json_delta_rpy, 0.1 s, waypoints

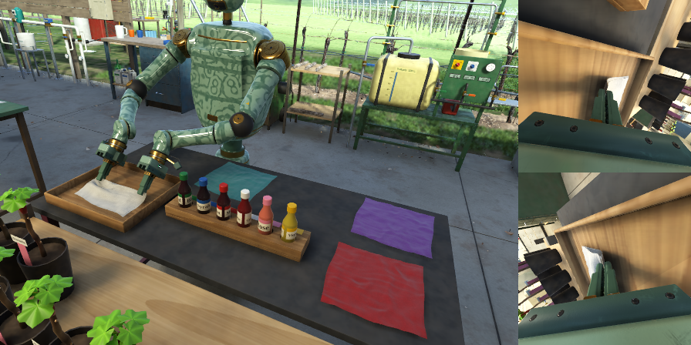R 617 -148 38, 70 11 -71, -70 -11 -70, 2. L 586 49 38, 70 11 -71, 70 10 71, 2. Base. Camera 1174 912 666, -74 -47 -48, -56 83 5

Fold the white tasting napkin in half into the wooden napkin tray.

{"right": {"position": {"x": 0.7, "y": 0.0, "z": 0.5}, "rotation": {"roll": 0.1, "pitch": 0.4, "yaw": -0.1}, "grip": 0.22}, "left": {"position": {"x": 0.2, "y": 0.0, "z": 0.2}, "rotation": {"roll": 0.0, "pitch": -0.1, "yaw": 0.0}, "grip": 0.22}, "base": {"forward": 0.1, "left": -0.7, "turn_left": 0.0}}
